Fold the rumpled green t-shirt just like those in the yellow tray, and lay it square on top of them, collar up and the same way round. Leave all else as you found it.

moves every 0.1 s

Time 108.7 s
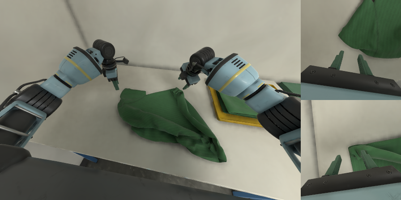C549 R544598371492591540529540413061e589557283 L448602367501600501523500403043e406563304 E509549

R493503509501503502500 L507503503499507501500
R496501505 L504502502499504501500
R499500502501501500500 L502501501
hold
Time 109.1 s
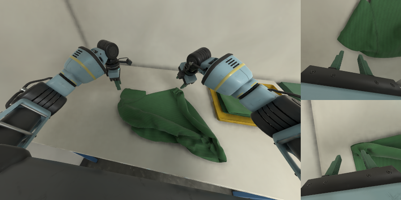C549 R542599374492591541526542413061e585557284 L450603367500600499516499401043e409562305 E509549

hold
R499502499499502502494 L500503500
R499504499498504504500 L500505500
R499506498497505505500 L500507499
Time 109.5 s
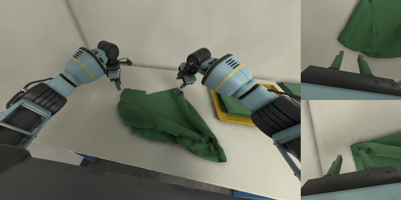C549 R542600374491591540522542412055e585558284 L450604368500600499516499401043e409563305 E509549

R498506498496506506500 L501508499
R498507497495508507500 L501510500
R498507497495509507500 L501511500
R498508497495509507500 L500511500
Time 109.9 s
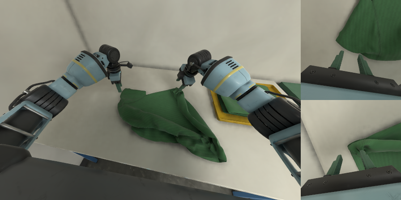C549 R541602372486592535507537407055e584560284 L450608367500600499516499401043e409565304 E509549

R498508497494509508500 L500511499
R498508497494510509500 L501512499
R497508497495510509500 L501512500
R497509497495509509500 L501512500
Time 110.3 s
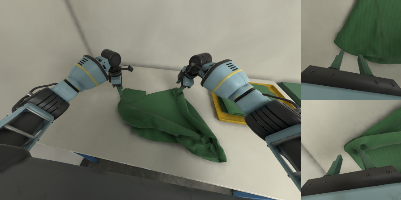C549 R540606371478593530489528405055e583562284 L450613367500600499516499401043e409567303 E509549

R498508498494509508500 L501512500
R498508498494509508500 L501512500
R497507498495509508500 L501511500
R498506498496508507500 L501509499
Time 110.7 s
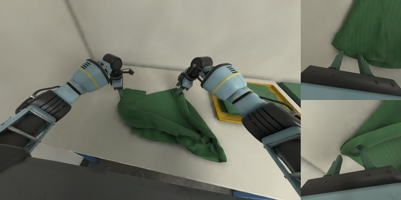C549 R539610370470592525473517405055e583565284 L451618367500600499516499401043e410569303 E509549

R499505498496507506500 L501508499
R499505498497506505500 L500507500
R499504499498505504500 L500506500
R500503499
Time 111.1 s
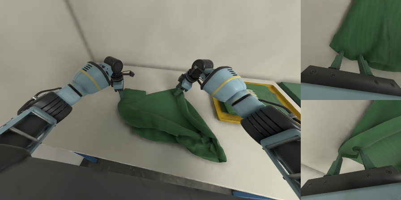C549 R539612369465591524463510408055e583567283 L451621367500600499516499401043e410570303 E509549

R500501500 L500503500
hold
hold
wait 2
R499503501
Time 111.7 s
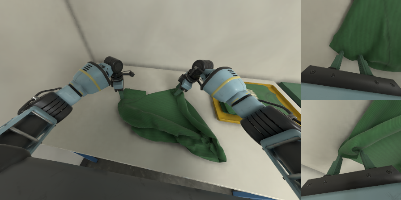C549 R539612370465590524462510408055e583567283 L451621367500600499516499401043e410570303 E509549

R498506501
R498508501
R498507501
R499505501
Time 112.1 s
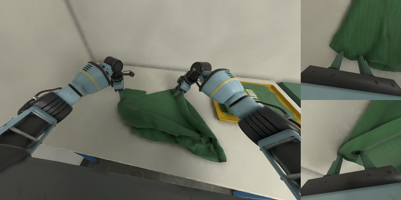C549 R538615370465590524462510408055e582568283 L451621367500600499516499401043e410570303 E509549

hold
hold
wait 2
R500500500499500500497 L500503500501500500497
R500500500499500500496 L500503500501500500508
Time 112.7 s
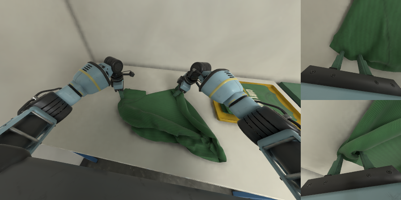C549 R538615370465591523462509408051e581568283 L451621367500600500516500401041e410570303 E509549

R499500501500500500497 L499503500500500500497
hold
R500501500500500500497
L500503500500500500497
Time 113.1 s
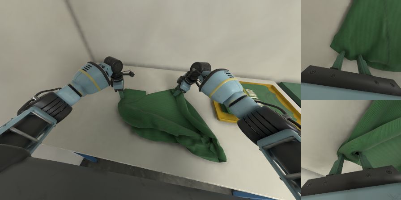C549 R538615370465591524462509408046e581568283 L451621367500600499516499401035e410570303 E509549

R500500500500500500497
L499503501501500501497
R500500501500500500497
L499503500500500500497
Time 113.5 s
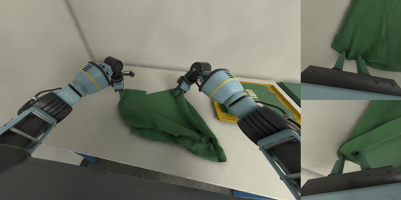C549 R538615370465591524462509408040e581568283 L451621367500600500515500401029e410570303 E509549

R500501501500500500497
L499503500500500500497
R500500500500500500497
L499503501500500500497
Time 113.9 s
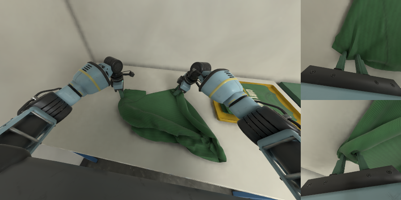C549 R538615370465591524462510408034e581568283 L451621367501600499515499401024e410571303 E509549

R500501500500500500497
L500503500500500501497
R500500501500500500497
L499503500501500500497
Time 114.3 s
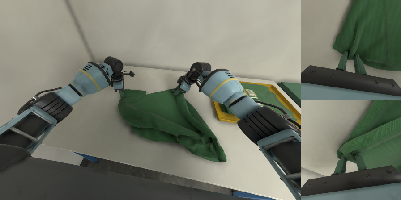C549 R538615370465591524462510408028e581568283 L451621367500600499515499401018e410570303 E509549

R500500500500500500497
L499503501500499500497
R500501500500500500497
L500503500500500500497
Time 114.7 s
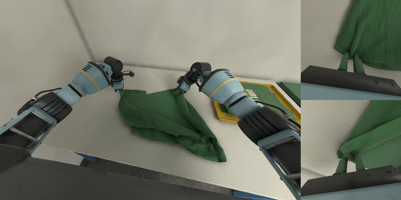C549 R538615370465590524462510408022e581568283 L451621367501600500516499401013e410571303 E509549

R500501501500500500497
L499503500500500501497
R499500500500500500497 Le499497501
L499503501500500500497
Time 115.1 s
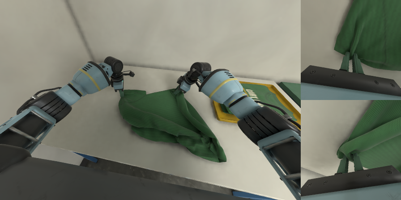C549 R537615370465590524462510408016e581568283 L451621367500600500516500401006e409570303 E509549

R500500500500500500497
L499503500500500500497
R500501501500500500497
hold
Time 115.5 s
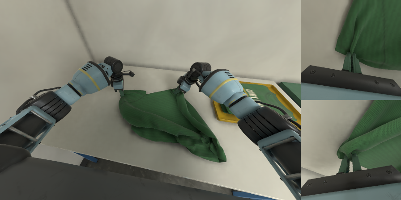C549 R538615370465590524462510408010e581568283 L451621367500600500515499401003e409570303 E509549

R500500500499500500497
hold
R500500501500500500497 L499503500500500500508
hold
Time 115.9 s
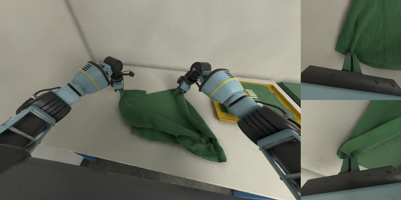C549 R538615370465591524462509408004e581568283 L451621367501600500515500401004e409570303 E509549

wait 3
R500500500500500500508
hold
R500501500500500500508
hold
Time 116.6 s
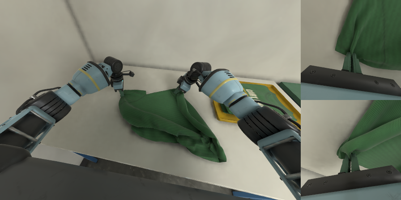C549 R538615370465591524462509408005e581568283 L451621367501600500515500401004e409570303 E509549

hold
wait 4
R502494499501499500505 L498497500501500501505
R505488497 L496490500501501500500
R507483496501499500500 L495483500502502500500
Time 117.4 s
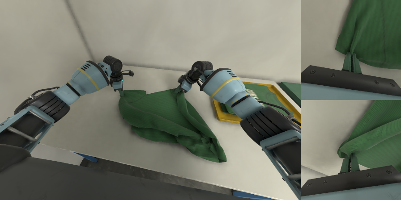C549 R539612369465590524463510408004e584567282 L450619367500600501515500401003e408569302 E509549

R507481495502499500500 L495480500502502500500
R507479494502499500500 L495478499502503500500
R508478493502498500500 L494477499502503500500
R508476492502498500500 L493475498502503500500
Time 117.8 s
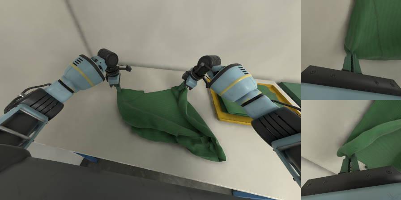C549 R542603366464590527465514407004e590565281 L448609366500600504511504401003e404566302 E509549

R508475491502498500500 L494473497502503499500
R507474490503498500500 L493471497503503499500
R506474489503498500500 L493471497503504500500
R505473488504499500500 L493469495504503499500
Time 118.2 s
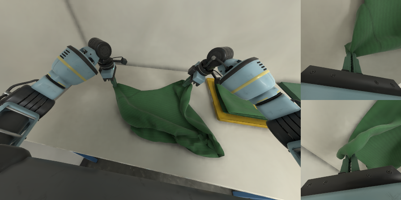C549 R545592362464588530467518407004e597562278 L445597365502600508505508400003e399561301 E509549

R505472487505499500500 L493468494505503498500
R504472484505499500500e515498491 L492468492506503497500
R503472481505499499500 L492467490506503497500
R503473479505499499500 L492466488506504497500e479485491
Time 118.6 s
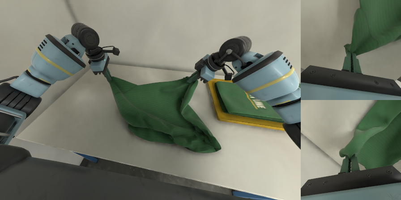C549 R547579355464586537468526409004e605561273 L441582362506598517502517401003e392558299 E509549

R504471478505499499500 L491466486506504497500e476479489
R503471476505499499500 L491465484506503497500e477482487
R502471475506499499500 L491465483506503497500
R501471475506498499500 L491465482506504497500
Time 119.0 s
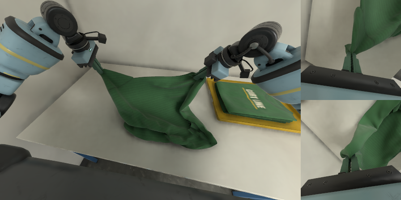C549 R549566344465583544470535411004e612557268 L438567355512596526497527404003e382550294 E509549

R501471475506498499500 L491464482507504497500
R500470476506499500500 L492463483507504497500e486486489
R500471478505499500500 L493464484506503497500e483480486
R500470480505499499500 L494463485506503497500
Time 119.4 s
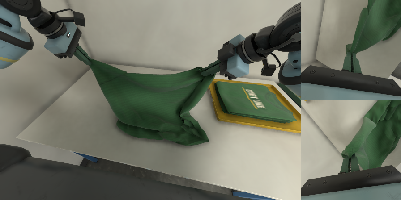C549 R549553333465579551472543414004e617553264 L434550347518592535493537407003e375543288 E509549

R500469481506499499500 L495463486506504497500
R500467485506499499500 L496463489507504497500
R499469487506499499500 L497464491507503497500
R498467490506500500500 L498464492507502496500
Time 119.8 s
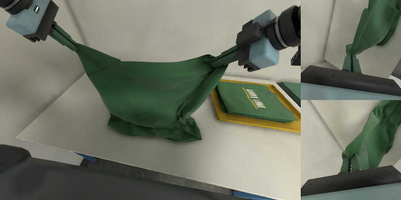C549 R549539326465574557474551418004e619547263 L432534342524587543490547412003e373538285 E509549

R499467491506500501500 L499463494507500496500e496484495
R499467492507500502500 L499464495507500496500e496481494
R499468493507501502500 L499465495507500496500
R499468494506501502500 L499466495507500496500
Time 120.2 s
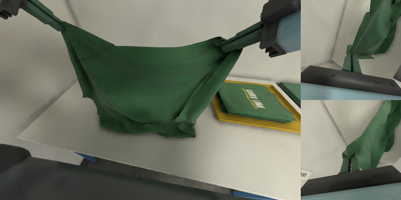C549 R548525323464567565472559424004e619541263 L432519340529580552493556418003e372532284 E509549

R498470494506501502500 L499468496507500496500
R499470495506501501500 L500469497507500497500
R500471496505500501500 L500470497506500497500e503488500
R500473497505500501500 L500471497505500497500e503486499
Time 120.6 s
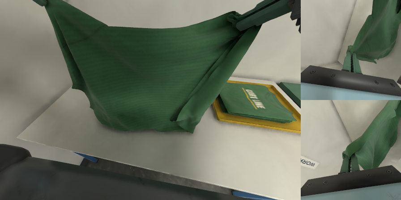C549 R548511320463561570470564429004e618534264 L431504338533573560496564424003e373527284 E509549

R499475497505501501500 L500474498505500497500
R499476498505501501500 L500476499505500497500e501490498
R500478498504500501500 L500478499505500497500e499488495
R500481499503500501500 L500481499504500498500e500489496
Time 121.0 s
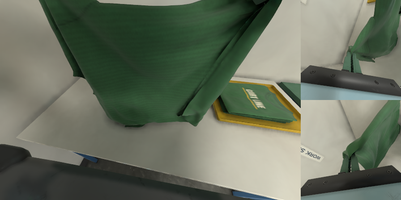C549 R548501319463555575468568434004e617529265 L432493337537567565499570428003e374521283 E509549

R500485499503501501500 L500485499503500499500
R500492500 L500491500502500499500
R500497500 L500496500
hold
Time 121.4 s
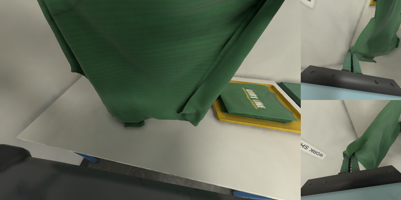C549 R547496319463553576467569436004e616527265 L431489337537565567500572430003e375519283 E509549

hold
hold
hold
hold
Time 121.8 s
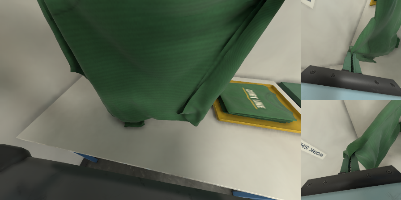C549 R547496319463553576467569436004e616527265 L431489337537564567500572430003e375519283 E509549

hold
R500498499 L500498499
R500493499e501493498 L500493499e504497504
R500485498501500500500e501485496 L500484498501500500500e507491506
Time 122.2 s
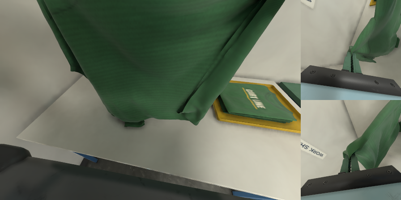C549 R547496319463553576467569436004e616526265 L432488337538564567500572430003e376519284 E509549

R500477498e500479495 L499478498e508486506
R500474498501500500500e498476496 L499474497e509482505
R500478498e499479495 L499478498501499500500e506482502
R500481499e499481495 L500481499e503484500
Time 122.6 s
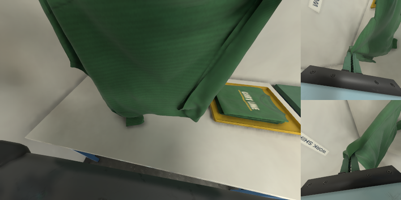C549 R548494321463552577467570437004e616525266 L432486339537564568500573431003e380520289 E509549

R500479499501500500500e500479493 L500480499e502481498
R499477498e500476491 L500477498e502478496
R500477498e500475490 L500476498501500500500e502478495
R500479499e499478491 L500479499e502481495
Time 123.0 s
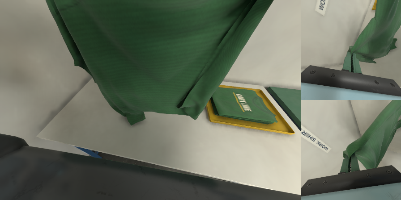C549 R549495326463551577467571437004e616526269 L433487344537563568501573432003e382522294 E509549

R500480499e499480491 L500481500e502482495
R500482499e499482490 L500482500e502483494
R501484500e498483489 L500484500e503483493
R500483501e498480486 L500482501e503482491
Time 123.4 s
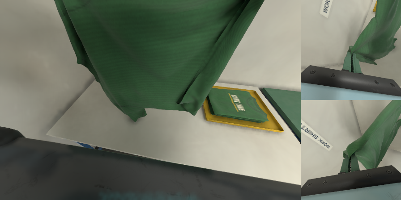C549 R550496334463551577467571437004e617527272 L434489352537563568501574432003e384524299 E509549

R500489503e498483485 L500488504499500500500e504485491
R502498506499500500500e498490486 L501498506498500500500e504492492
R502504507498500500500 L501504507498500500500e504499497
R501506505 L501505505
